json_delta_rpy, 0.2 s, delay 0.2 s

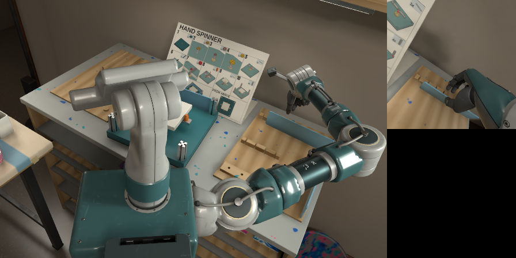R 579 -538 990, 0 0 -100, 76 -65 0, 16, tips 15 32 124, 24 62 126, 6 63 126, -10 40 66, -21 39 60. Base. Camera -275 -7 1708, 72 -14 -68, -11 -99 9

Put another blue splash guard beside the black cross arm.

{"arm": {"position": {"x": -7.4, "y": -15.6, "z": -15.4}, "rotation": {"roll": 0.1, "pitch": 0.2, "yaw": -0.2}}}
